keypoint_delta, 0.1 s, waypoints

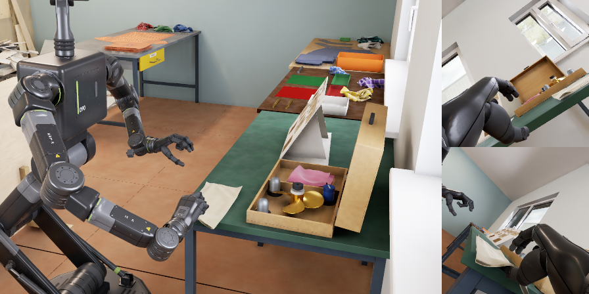R -57 723 1340, 41 50 77, 16 -87 47, 28, tips 15 24 124, 23 66 125, 6 68 125, -10 40 66, -21 39 60. L -120 705 1730, 79 47 -39, -43 88 20, 60, tips 15 -9 124, 24 -84 125, 6 -84 125, -10 -40 66, -21 -40 59. Base. Camera 1556, 1 36 93, 100 -2 0

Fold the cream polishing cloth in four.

R501501499499494505496506498t500504500i500496500m500496500r501500500l500500500 L500499501502497499498505501t500499500i500500500m500500500r500500499l500500499 B500500500
